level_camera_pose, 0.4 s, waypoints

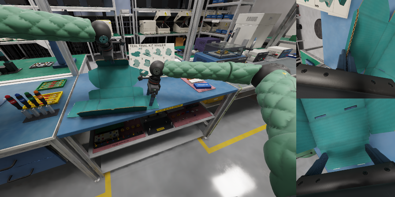R 9 428 535, -21 98 -3, -14 0 99, 104. L -228 224 664, -8 81 58, 12 58 -80, 2. Base. Head -8 38. Camera 455, 0 62 78, 100 0 0
R502607384479598497486500599104 L443556416492581558512558420002 B500500500 E500500

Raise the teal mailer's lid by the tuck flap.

R529605409479598497486500599104 L470555441492582557512558419000
